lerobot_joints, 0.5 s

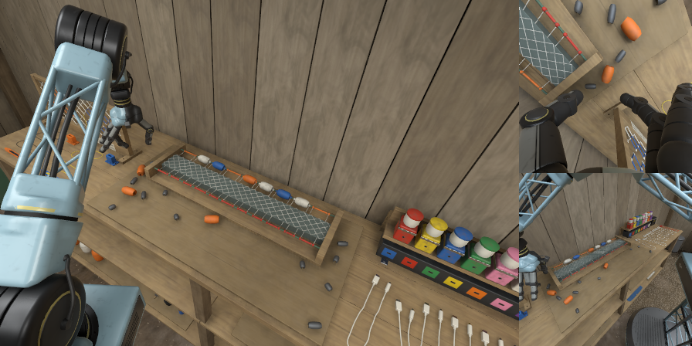R joints 2 54 24 75 -25 55 -83, 862 154 176, 2 -3 -100, -35 94 -3, 65, tips 0 -52 176, 30 120 161, 0 36 176, -30 122 159. Torso joints 603. Base. Camera -111 -324 878, 76 -4 -65, 1 -100 7
{"j1.pos": 2.1, "j2.pos": 54.4, "j3.pos": 23.6, "j4.pos": 74.8, "j5.pos": -25.5, "j6.pos": 55.4, "j7.pos": -83.4, "grip.pos": 42, "thumb_x.pos": 0.0, "thumb_y.pos": -51.7, "thumb_z.pos": 176.0, "index_x.pos": 30.3, "index_y.pos": 120.2, "index_z.pos": 161.0, "middle_x.pos": 0.0, "middle_y.pos": 36.1, "middle_z.pos": 176.4, "ring_x.pos": -30.3, "ring_y.pos": 122.1, "ring_z.pos": 158.9, "t1.pos": 602.6, "forward.pos": 0.0, "left.pos": 0.0, "turn_left.pos": 0.0}

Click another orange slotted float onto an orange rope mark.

{"j1.pos": 1.2, "j2.pos": 60.5, "j3.pos": 22.4, "j4.pos": 75.3, "j5.pos": -29.0, "j6.pos": 49.1, "j7.pos": -87.1, "grip.pos": 52, "thumb_x.pos": 0.0, "thumb_y.pos": -52.3, "thumb_z.pos": 175.9, "index_x.pos": 30.3, "index_y.pos": 125.8, "index_z.pos": 156.5, "middle_x.pos": 0.0, "middle_y.pos": 50.1, "middle_z.pos": 178.0, "ring_x.pos": -30.3, "ring_y.pos": 125.5, "ring_z.pos": 156.8, "t1.pos": 602.8, "forward.pos": 0.0, "left.pos": 0.0, "turn_left.pos": 0.0}
